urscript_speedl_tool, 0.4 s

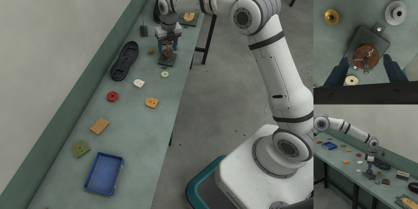R 45 664 782, 1 100 0, 94 -1 33, 63. Camera 736, -1 82 57, 100 1 0

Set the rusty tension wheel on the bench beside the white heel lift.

speedl(in_tool([-0.001, 0.000, 0.034, 0.00, 0.00, 0.00]), a=5)
rq_move(109)
